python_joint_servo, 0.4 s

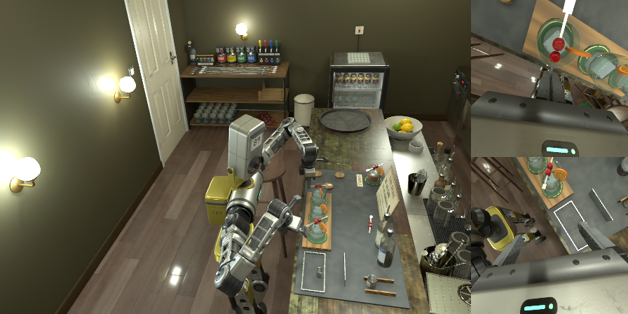R joints 129 83 -81 127 133 -93 -11, 276 -233 221, 18 47 -87, 93 -36 0, 110. L joints 124 53 -99 125 117 -94 83, 323 184 123, 0 0 -100, 20 -98 0, 3. Torso joints 479. Base. Camera 361 -1300 1249, -22 82 -54, 98 20 -8
right.servo_j([2.246, 1.447, -1.411, 2.214, 2.330, -1.631, -0.197])
right.gripper.move(0.110)
left.servo_j([2.166, 0.928, -1.727, 2.183, 2.039, -1.638, 1.442])
left.gripper.move(0.003)
torso.move(0.479)
base.move(0.000, 0.000, 0.000)

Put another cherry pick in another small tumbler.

left.servo_j([2.154, 0.932, -1.734, 2.193, 2.024, -1.626, 1.445])
left.gripper.move(0.004)
